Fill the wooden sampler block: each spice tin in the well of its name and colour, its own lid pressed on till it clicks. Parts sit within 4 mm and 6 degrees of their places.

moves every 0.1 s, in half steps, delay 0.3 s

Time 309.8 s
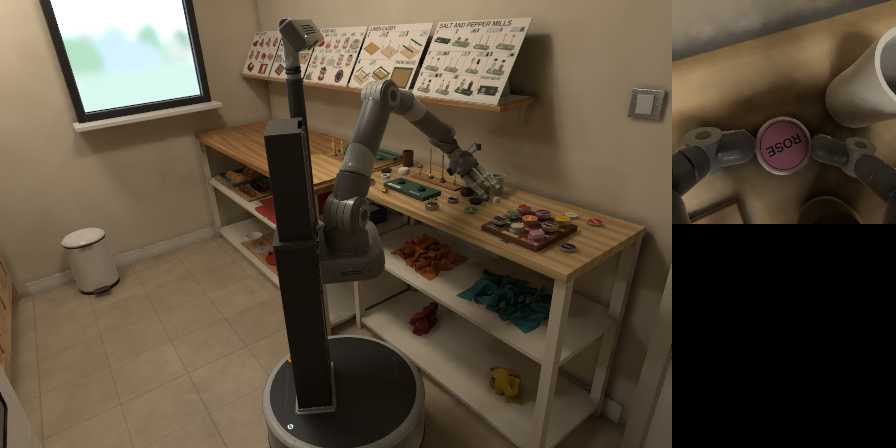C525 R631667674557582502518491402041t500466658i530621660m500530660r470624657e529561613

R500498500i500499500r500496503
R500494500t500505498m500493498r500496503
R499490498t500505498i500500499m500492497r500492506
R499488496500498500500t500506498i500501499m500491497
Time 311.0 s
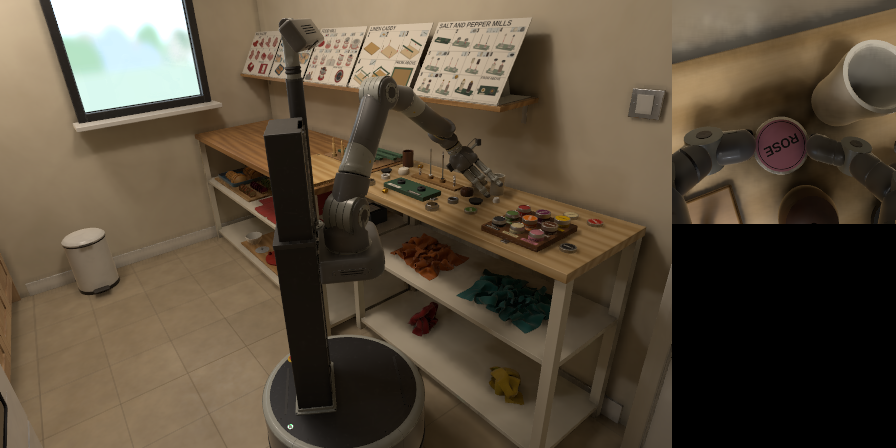C525 R630661671557582504521490403038t500466658i530612668m500527661r470606670e527556608

R499476400501478502500m500489495
R503486401499478502500t500507498i500497501m500488495
R508492410501480502500t500508497i500499500m500487494r500499500
R508494418500482500500i500498501m500486494
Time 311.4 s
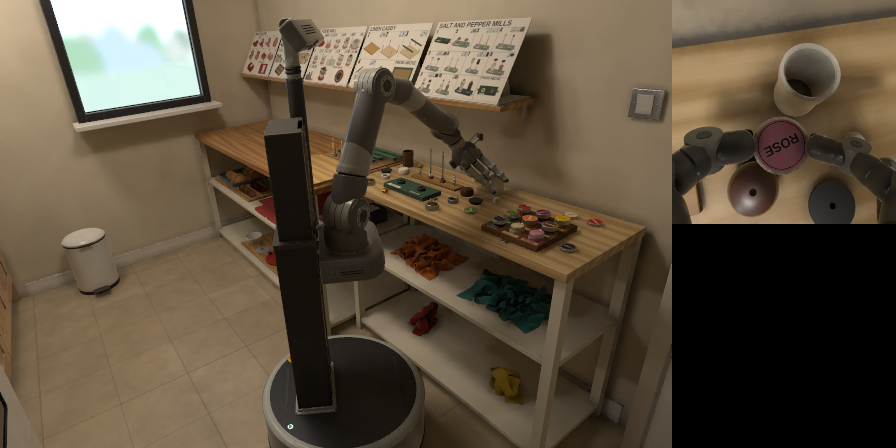C525 R628652657557582511532490406038t500466658i530605672m500527661r470598675e523548593

R510494422500482500500i500496502m500487494r500499500
R507494427500484500500r500498500
R508494429500484500500
R506496431500484500500
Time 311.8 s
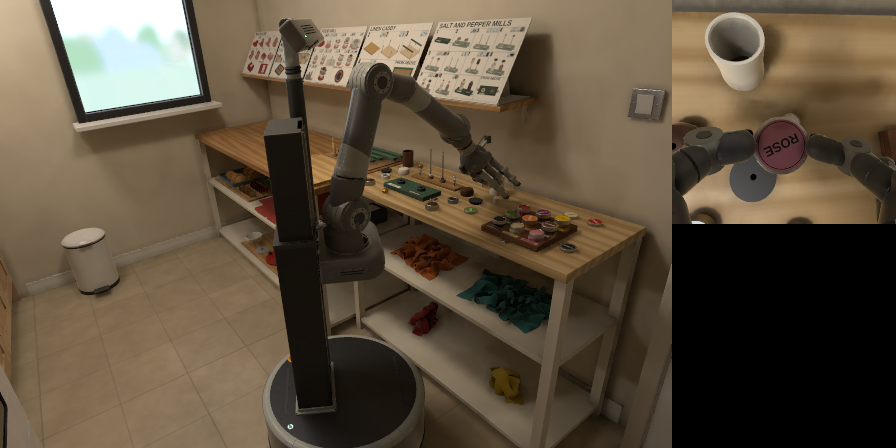C525 R630650635554582521548490413038t500466658i530600674m500527661r470596676e519543575

R506496431501484502500i500498500
R504498432499484502500
R504496430498482501500
R504496424500480500500
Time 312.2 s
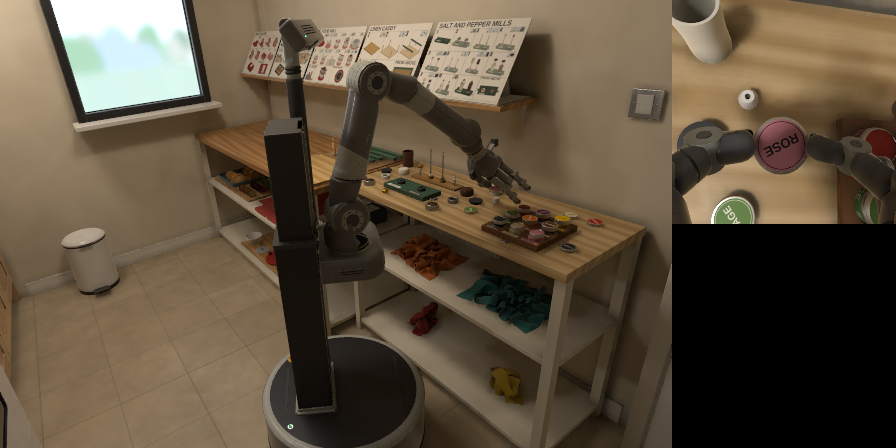C525 R631649619551581527559490419038t500466658i530597676m500527661r470594676e517541567

R507496414501478502500
R511496407499476502500
R514498402498474501500
R515500399500474500500
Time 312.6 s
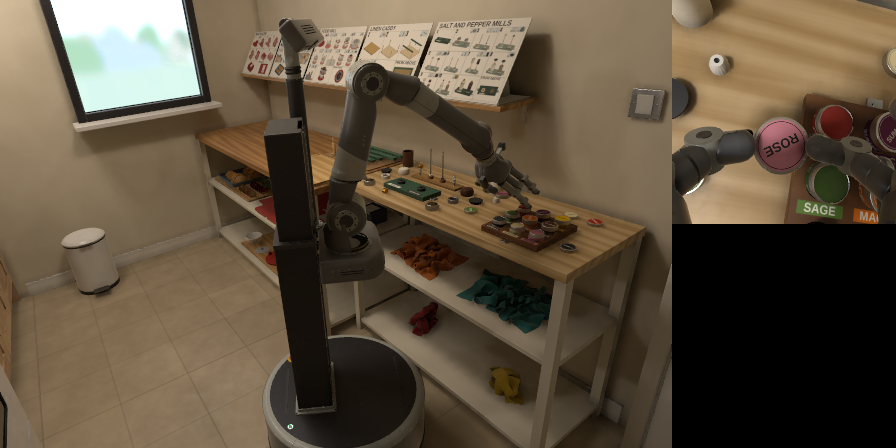C525 R632648605547582533568491427038t500466658i530595676m500527661r470594676e516541563

R517506399500474500500
R517514399500476500500
R514520402500478500500
R511520413500480500500e544520466
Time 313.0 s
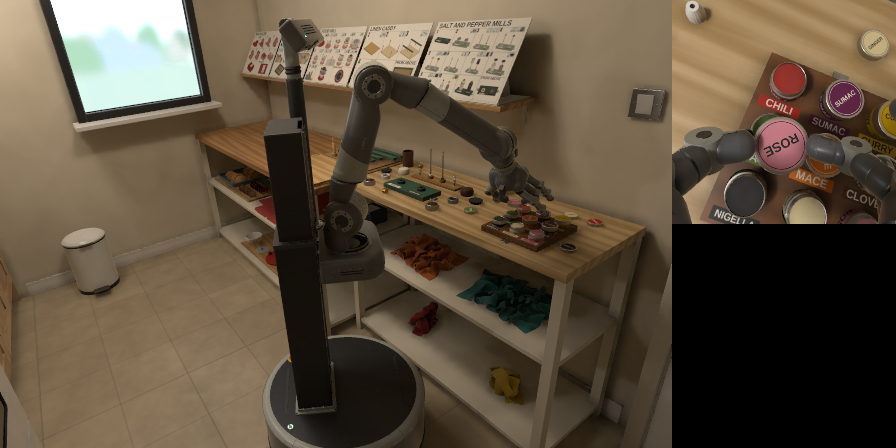C525 R635647584539582541580491441038t500466658i530595676m500527661r470594676e521542557

R509518426500482500500e539520469
R506514446500486500500t500507498i500499501e530518474
R505512461500492500500
R502506480t500506498m500489495
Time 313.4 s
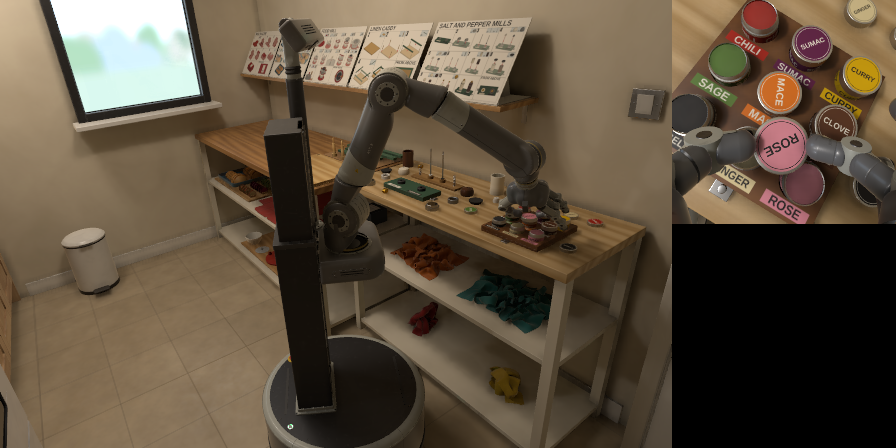C525 R638651562532582547589491456038t500466658i530595676m500527661r470594676e531546549

Rt500504499m500492497
Ri500503499m500494497r500503499
Ri500505497r500506498
Ri500506497r500507497
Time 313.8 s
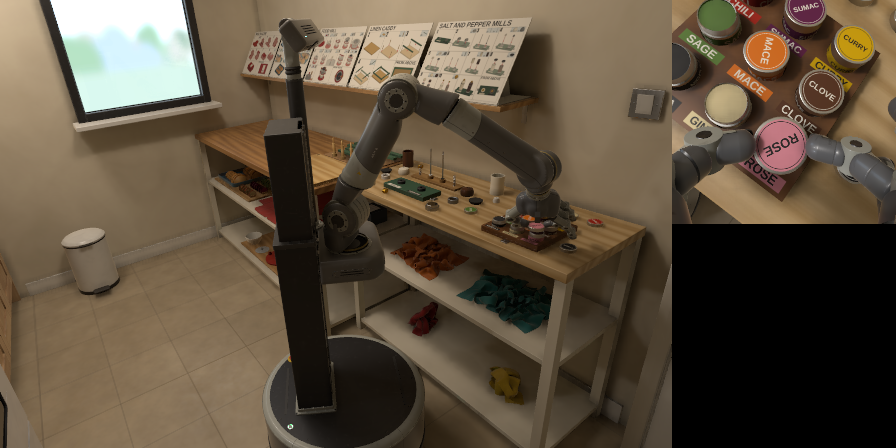C525 R639654553528582550592491463038t500466658i530594676m500527661r470594676e536550544

Ri500505497
hold
R501500502
R501500502500498500500
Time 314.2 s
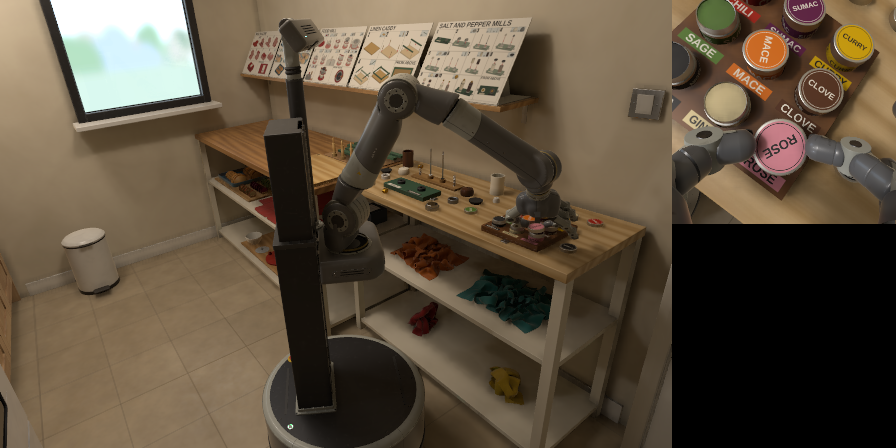C525 R639654553528582550592491462037t500466659i530599674m500527660r470599674e536549544

hold
hold
hold
R504504499t500507498i500503499m500490496r500503498
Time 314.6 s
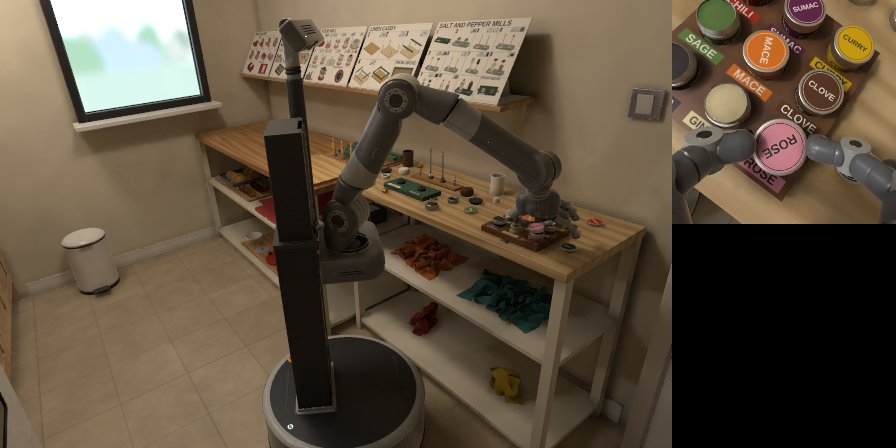C525 R639654554528582550593491463037t500466659i530602673m500527660r470601673e536550544

R506510500t500511496i500502499m500483493r500502499
R504512501t500513494i500498501m500479490r500499501
R500510500t500514494i500494503r500495503
R500510500t500515494i500494503m500478490r500494503
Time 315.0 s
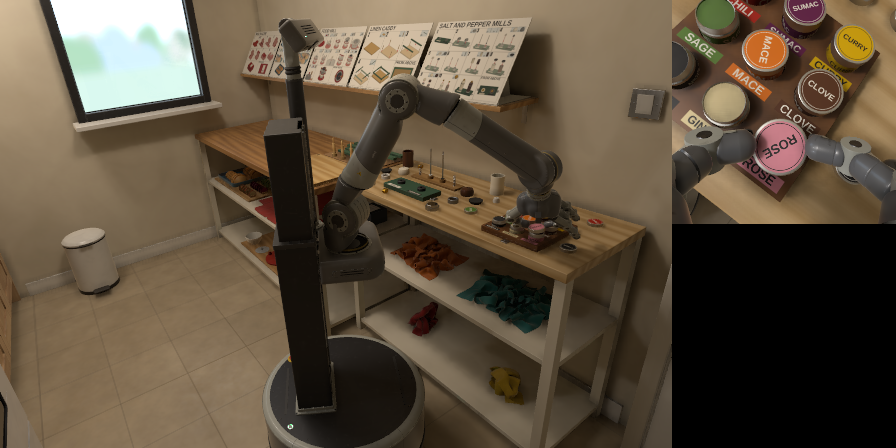C525 R639654553528582550593491463037t500466659i530604672m500527660r470603672e537550544

R500512500i500495503r500494503
R501516502t500516493i500496502m500477488
R501522504t500519491m500473485
R501530504t500521490m500469482
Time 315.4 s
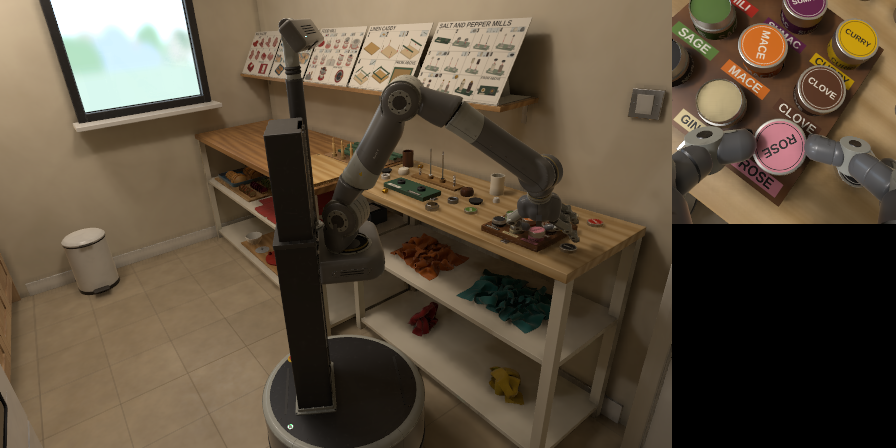C525 R640657553528582550593491463037t500466659i530598674m500526660r470598675e538551543

R504534505t500523489m500465479r500499500
R504532505t500525489m500461475
Rt500527488i500499500m500458472
R503522503
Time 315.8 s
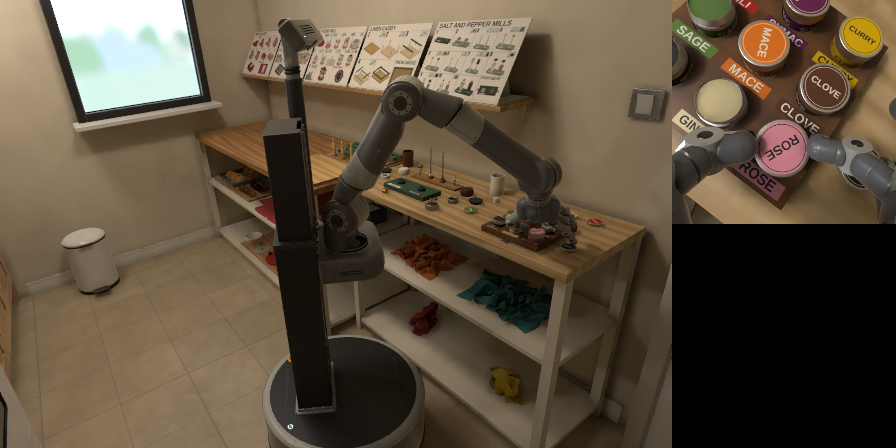C525 R639658554528582550592491463038t500467657i530595676m500528661r470596676e539551543

R502514501
R502506499
R502502499
R502502499
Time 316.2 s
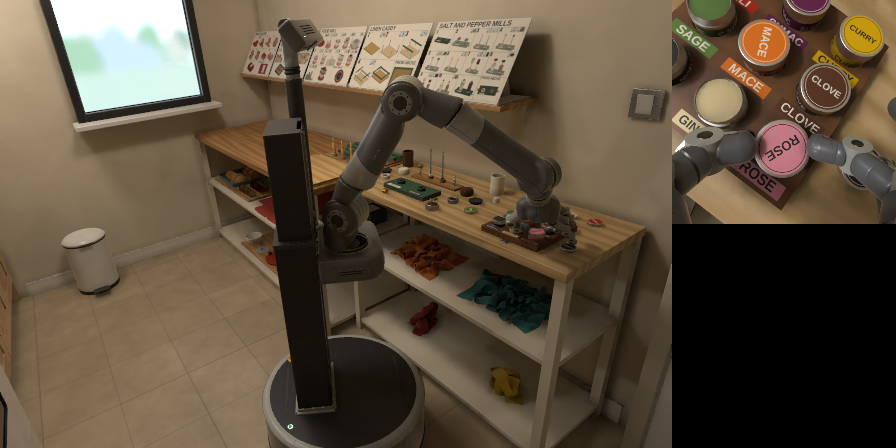C525 R640658554528582550592491463038t500467657i530594676m500528661r470595676e539551543

R502502499
hold
hold
R502502499t500515494m500476488
Rt500500499m500499500
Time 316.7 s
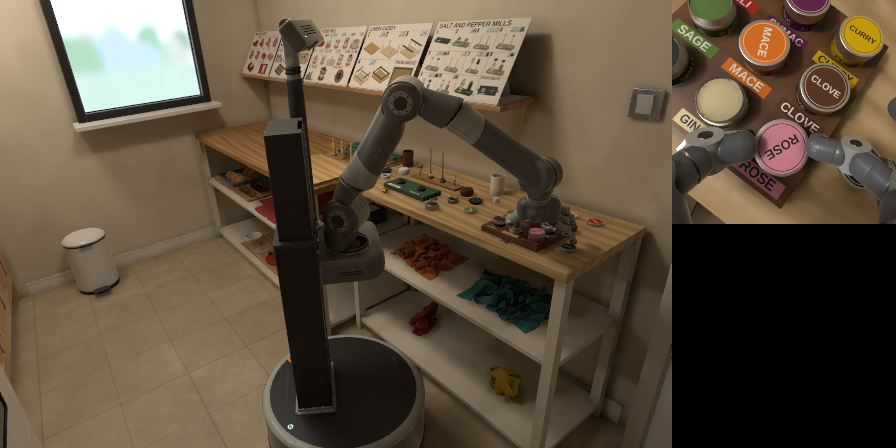C525 R639658554527582550593492463037t500467658i530594676m500527661r470595676e539551543

Rt500498500m500501500
Rt500497500m500503500
R502502499499500498500t500496500m500505500
Rt500494503i500509496m500510502r500509496
Rt500492507i500516491m500508503r500519490
Rt500496505i500517491m500505502r500520488
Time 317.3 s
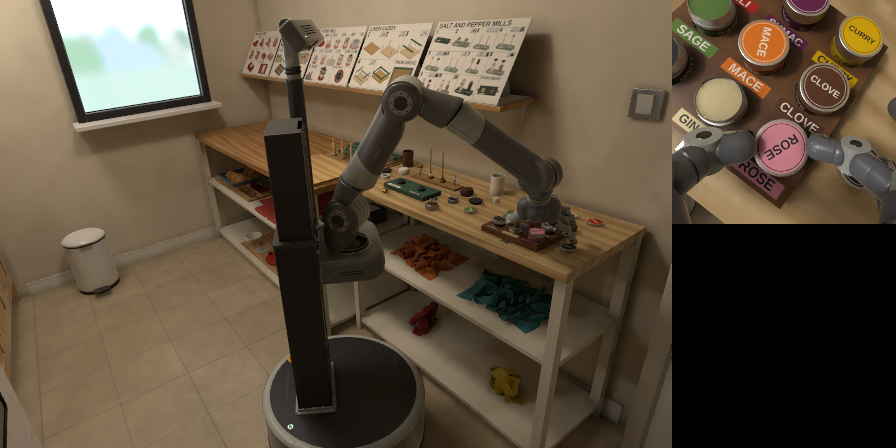C525 R640658554528582550593491463039t500466657i530594676m500528662r470595676e539551543

Rt500500502i500516490r500516489
R500498500t500502499i500513491r500512490
R500492500i500511491r500509493
R500486500
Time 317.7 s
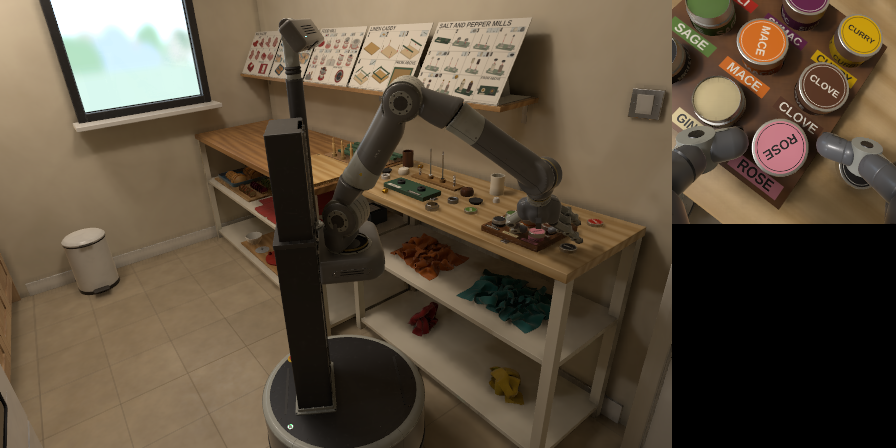C525 R640658553528582550593490463055t500458663i530611668m500537664r470613666e539551543

R506480506498504501500r500503498
R515474514496508501500i500502498
R527476527497514503500
R541482538495520504500
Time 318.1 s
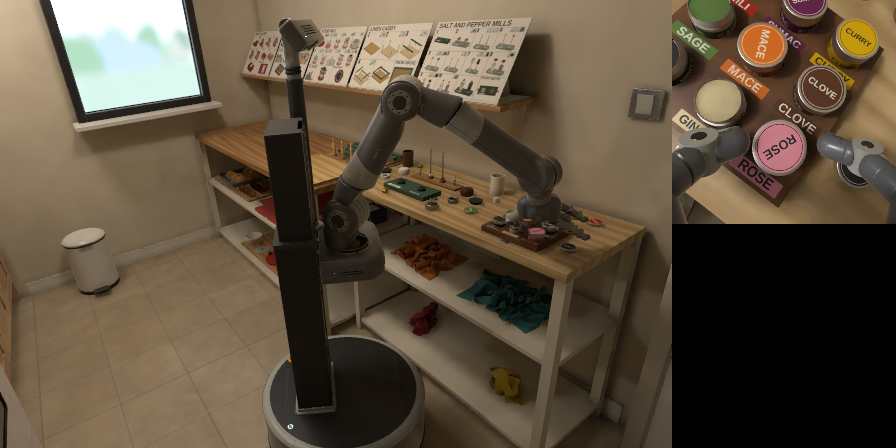C525 R640656554528582550592491463053t500460662i530623658m500537664r470624657e538550544

R552490547491524505500
R556494554489528505500
R559498555489532505500
R556500554490534507500
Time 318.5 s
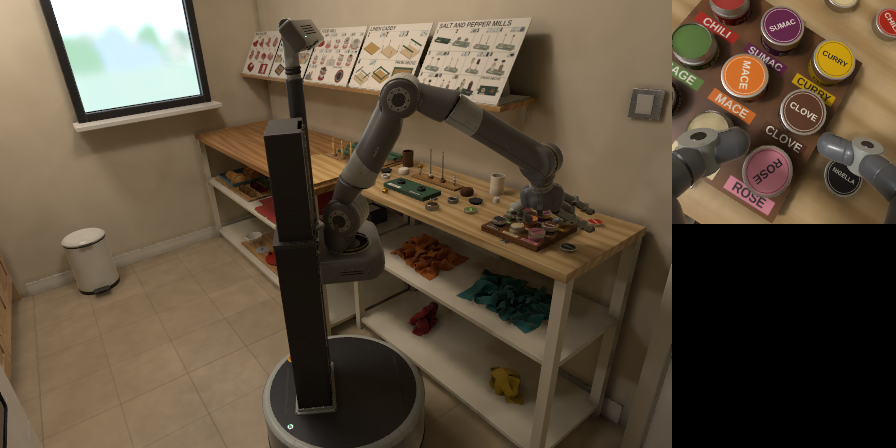C525 R647651560532584543587491452053t500460661i530624657m500537664r470625657e539550550

R554500553490534509500
R555500550490532509500
R555500550492532509500
R554500555492534509500
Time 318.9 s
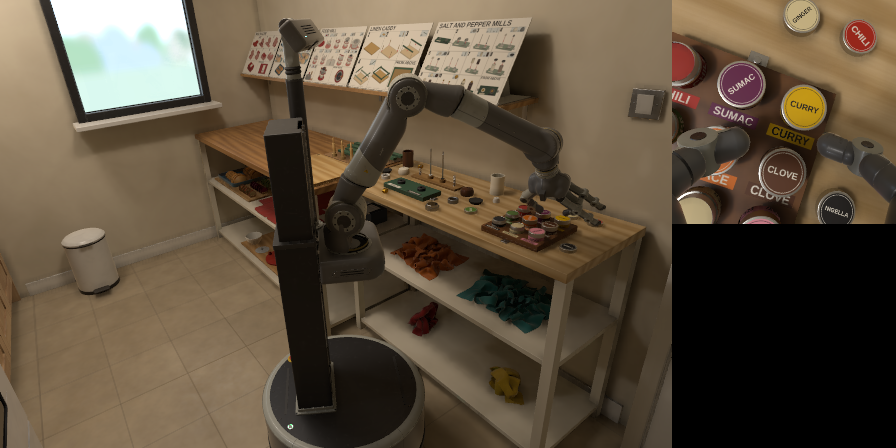C525 R660651572535589528573492433054t500460661i530624657m500537664r470625657e545553560

R557502556492534509500
R559506555495532510500
R557514550495530510500
R549524546496526507500
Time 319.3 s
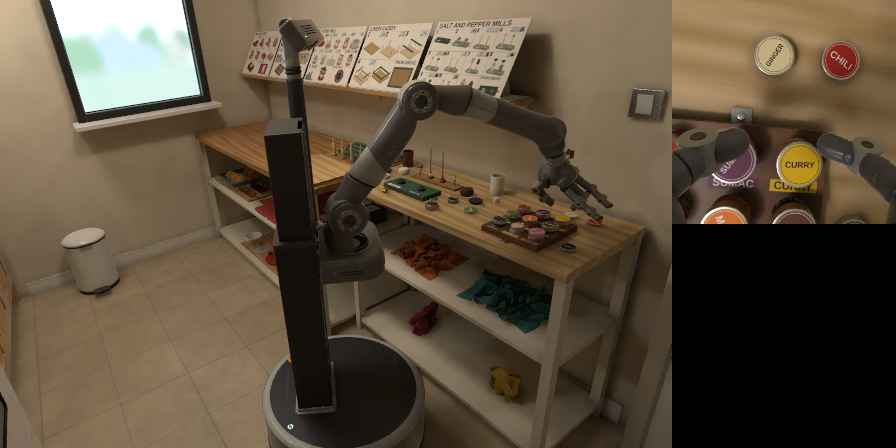C525 R672651583533593514555493417054t500460661i530624657m500537664r470625657e556561573

R536530535497518505500
R520532519499512502500
R510526505501508502500
hold
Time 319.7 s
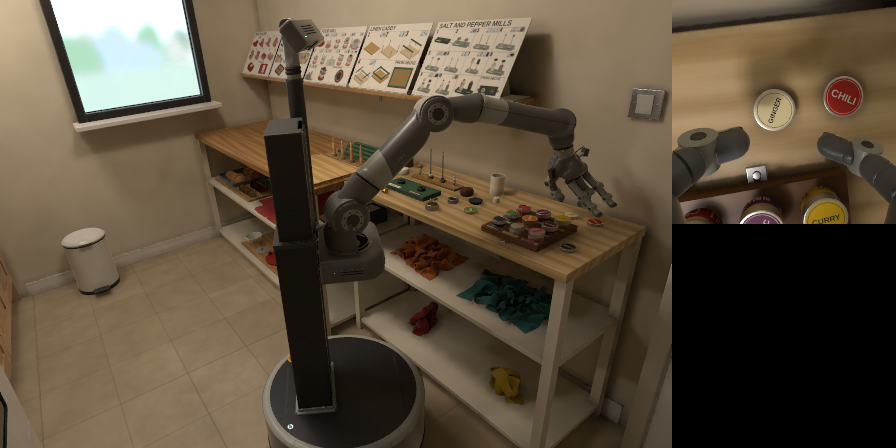C525 R684655594528596504536493407054t500460661i530624657m500537664r470625657e568575583

hold
hold
hold
R500512500
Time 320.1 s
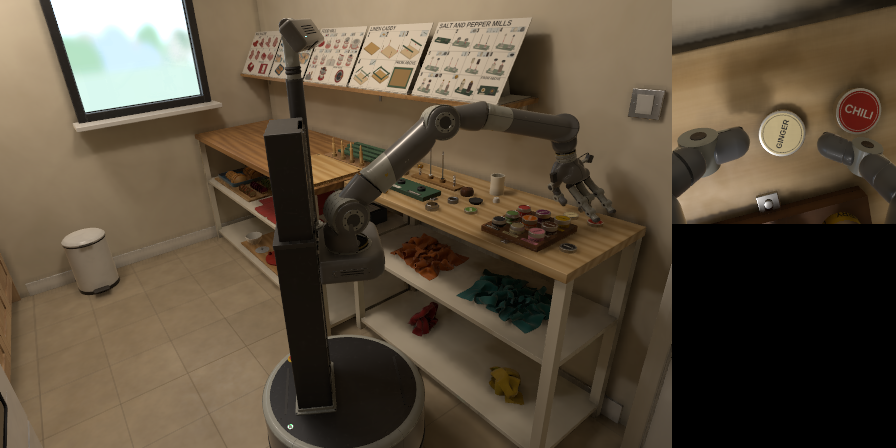C525 R686659595526596502531493405054t500460661i530624657m500537664r470625657e570577584

R500520500
R500526500
R499528498
R499524498
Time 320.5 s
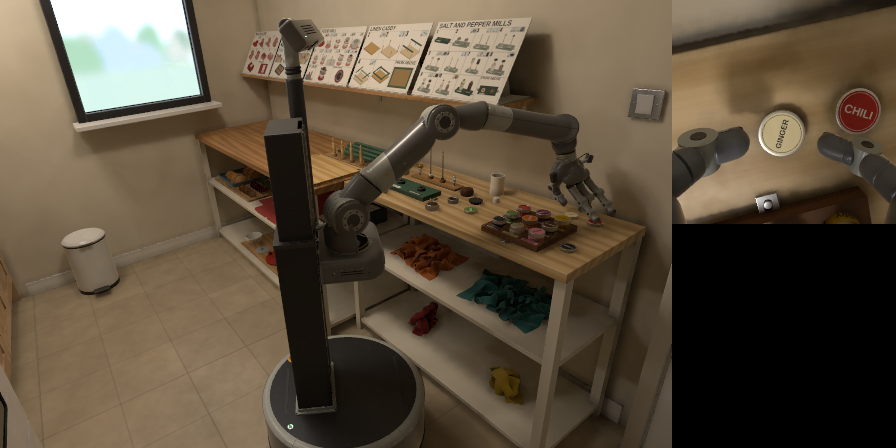C525 R686661595527596502532494405054t500460661i530624657m500537664r470625657e570578584

R500516500
hold
R500504500
Rt500500501
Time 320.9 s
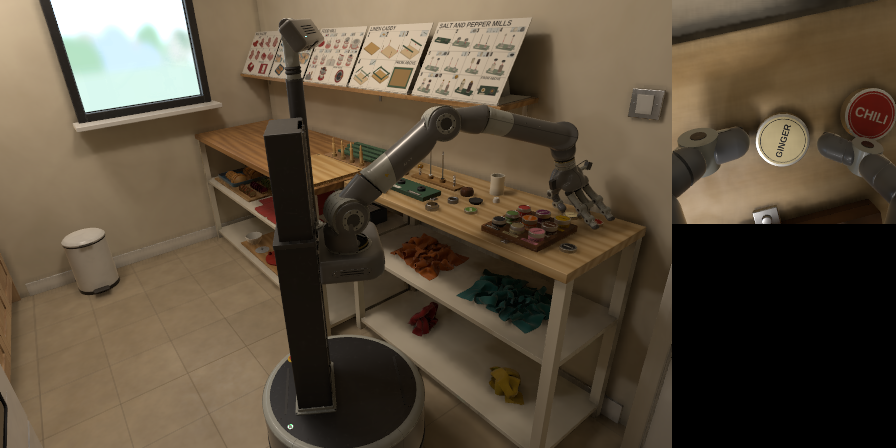C525 R686666595527596502532494405053t500460661i530624657m500537664r470625657e571579584

hold
Rt500503498m500496496
Rt500505497m500490496
Rm500495497
Rm500497499
Rm500497499
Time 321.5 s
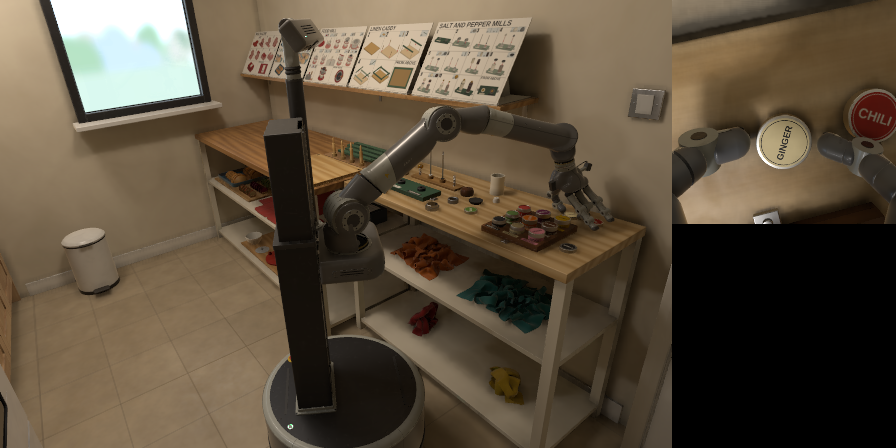C525 R686667595527596503532494405049t500462660i530624657m500535662r470625657e571579584

Rt500501500m500497500
Rt500499501i500500501m500496499
Rt500506498i500497503m500489496r500497502
R500498500t500503499i500494505m500493498r500496504
R500490500t500504498i500493506r500496504
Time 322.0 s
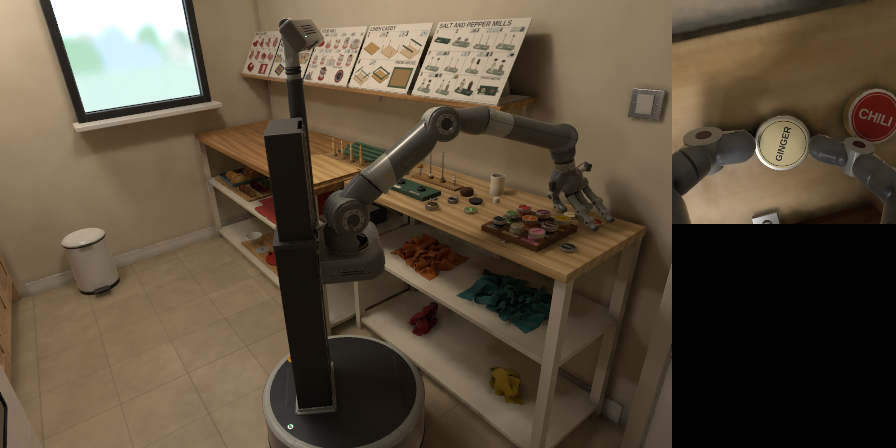C525 R686667595527596502532493405039t500466658i530625657m500528660r470625657e571579584

R498480501t500505499i500492506m500493498r500493506
R498466499500502500500t500506498i500492506m500492497r500496504
R494454495500506500500i500493505m500491497r500497502
R483442491498508501500t500507498i500492505m500490496r500498501
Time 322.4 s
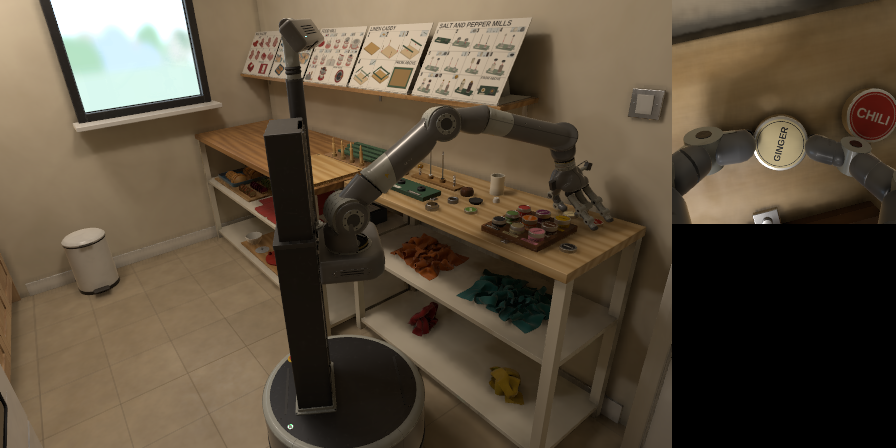C525 R686665595527596502532494405038t500466658i530619662m500527660r470621660e571579584

R466436483498510501500i500492505m500489496r500495504
R441446472500512500500t500508497i500492505m500488495r500492505
R421462459500516500500i500492505r500492505
R408478453500518500500t500507497i500492504
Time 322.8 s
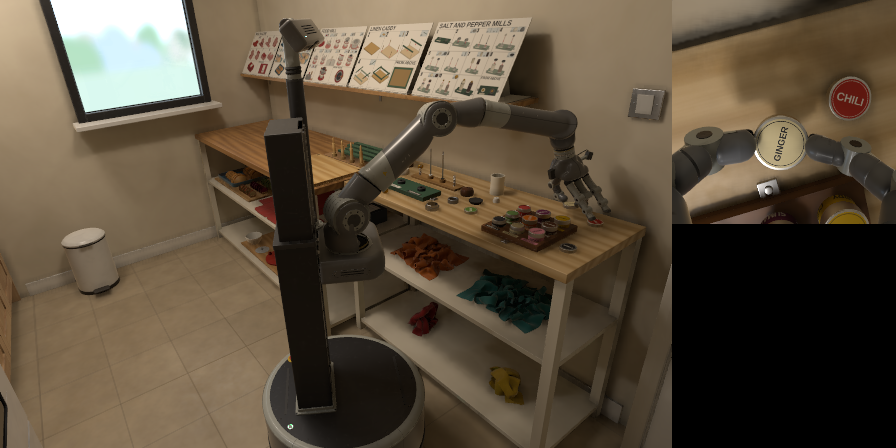C525 R682652593527596500526493404037t500466658i530608669m500527660r470614665e565572584

R404492452499518502500i500494503r500493504
R402500453499520502500i500495502m500489496r500492504
R402502453499520502500t500506497i500496502m500490496
R402502453501518502500r500494503
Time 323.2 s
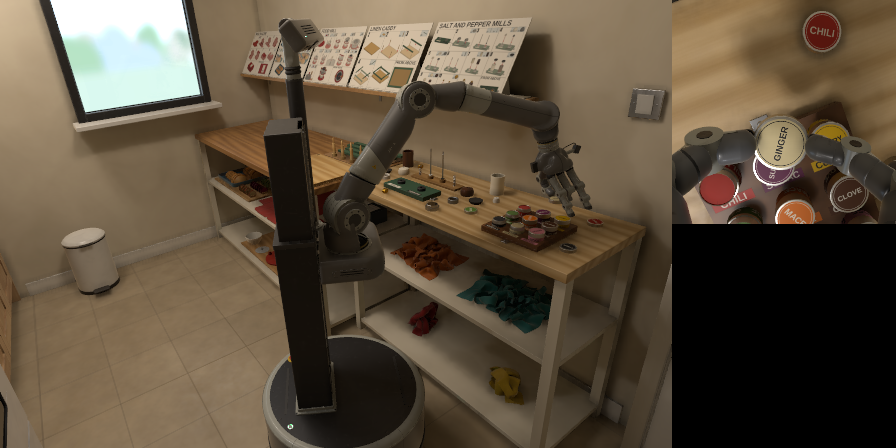C525 R662647583527596497513493401037t500466658i530599674m500527660r470606671e548556581

R406506451499516502500t500506498r500495502
R418512456499514502500m500491497
R433520466499510502500
R456528478499508502500t500505498
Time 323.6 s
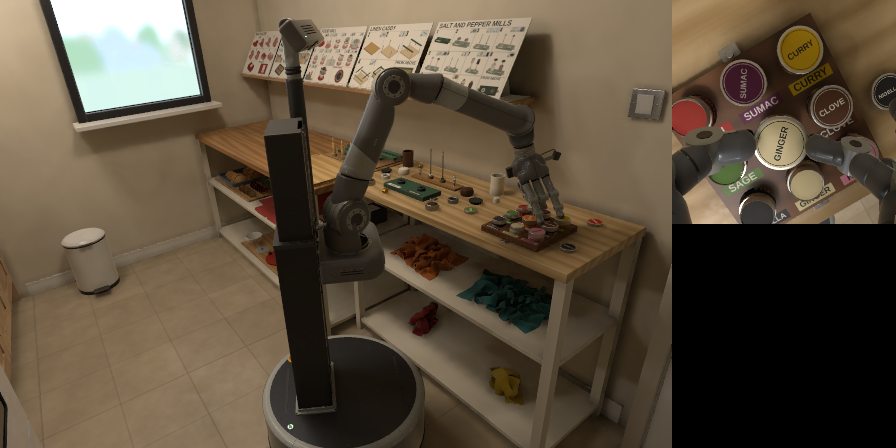C525 R643647574527596494501494400037t500466658i530595676m500527660r470598675e534548577

R476530489
R490518495m500492497
hold
Rt500504498i500501499m500493497r500501500
